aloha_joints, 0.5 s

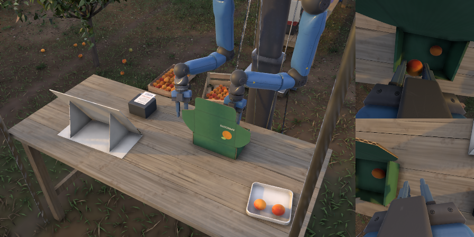R joints 18 -15 115 17 -84 -35, 403 -249 115, 34 20 -92, 33 -94 -8, 29. L joints -40 -4 112 -7 -101 38, 365 9 142, 17 1 -99, -1 -100 -1, 43. Torso joints 798. Base. Camera 1532 458 1120, -66 -43 -61, -52 85 -3
[-0.703, -0.071, 1.961, -0.121, -1.767, 0.662, 0.46, 0.309, -0.269, 2.010, 0.302, -1.466, -0.616, 0.31, 0.798, 0.000, 0.000, 0.000]

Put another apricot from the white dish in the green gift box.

[-0.856, 0.082, 1.556, -0.083, -1.568, 0.847, 0.44, 0.308, -0.270, 2.012, 0.302, -1.466, -0.615, 0.31, 0.798, 0.000, 0.000, 0.000]
